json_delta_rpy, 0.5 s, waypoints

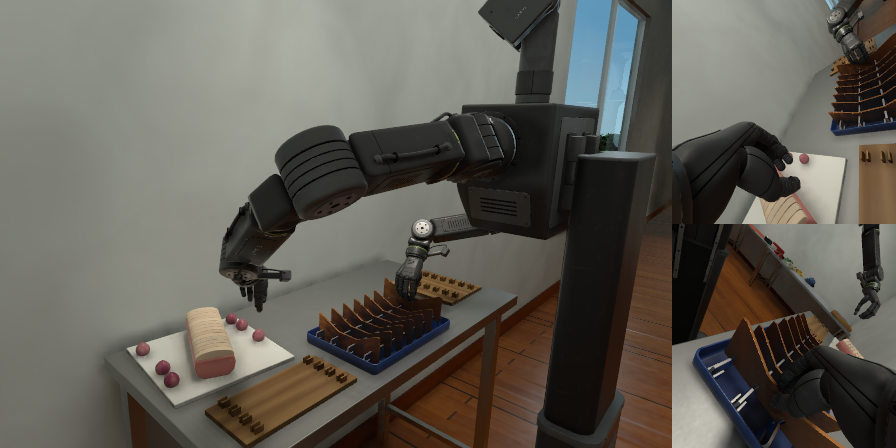R 388 -138 71, -2 4 -100, -24 97 5, 0, tips 13 33 104, 18 47 105, 4 45 105, -11 40 101, -23 43 91. L 433 371 194, 18 -18 -97, -69 68 -26, 16, tips 13 -25 105, 18 -54 105, 4 -54 105, -11 -54 102, -24 -55 92. Base. Camera -287 906 572, 67 -71 -23, -73 -69 2

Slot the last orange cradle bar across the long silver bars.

{"right": {"position": {"x": 1.1, "y": 0.4, "z": -26.5}, "rotation": {"roll": -0.8, "pitch": 1.0, "yaw": 1.4}, "thumb": {"thumb_x": -0.9, "thumb_y": 9.0, "thumb_z": -3.1}, "index": {"index_x": -0.7, "index_y": -5.6, "index_z": -1.1}, "middle": {"middle_x": 0.2, "middle_y": -1.6, "middle_z": -1.0}, "ring": {"ring_x": 0.5, "ring_y": -2.1, "ring_z": -1.1}, "little": {"little_x": 0.0, "little_y": 0.1, "little_z": 0.0}}, "left": {"position": {"x": -0.3, "y": 0.3, "z": -0.1}, "rotation": {"roll": -0.3, "pitch": 0.4, "yaw": 0.8}, "thumb": {"thumb_x": 0.0, "thumb_y": 0.5, "thumb_z": -0.3}, "index": {"index_x": 0.0, "index_y": 0.1, "index_z": 0.0}, "middle": {"middle_x": 0.0, "middle_y": 0.2, "middle_z": 0.0}, "ring": {"ring_x": 0.0, "ring_y": -0.1, "ring_z": 0.0}, "little": {"little_x": 0.1, "little_y": 1.1, "little_z": 0.0}}, "base": {"forward": 0.0, "left": 0.1, "turn_left": 0.0}}
